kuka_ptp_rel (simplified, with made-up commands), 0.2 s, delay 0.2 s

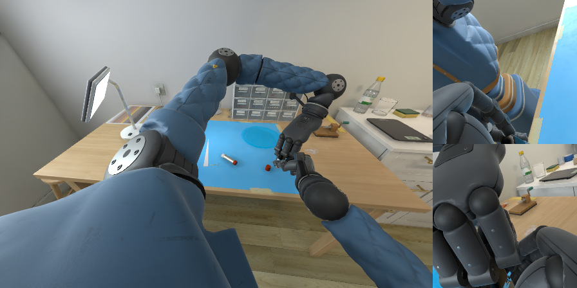R joints 83 -15 -88 79 -158 44 -56, 477 351 113, -15 83 -54, 98 18 0, 23, tips 17 27 123, 25 67 125, 6 66 124, -14 43 56. L joints -48 128 55 88 136 -103 -128, 476 350 150, 0 0 -100, 92 39 0, 15, tips 17 -22 123, 25 -64 124, 6 -44 75, -13 -40 67. Torso joints 202. Camera 152 84 473, 24 74 -62, 95 -31 0

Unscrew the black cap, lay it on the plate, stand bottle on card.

R: GRIP(8.4)
L: PTP_REL {A1 0.82, A2 -2.14, A3 -0.73, A4 0.38, A5 1.85, A6 3.52, A7 6.59}
L: GRIP(14.1)
L: SET_index({index_x -0.2, index_y 1.1, index_z 0.1})
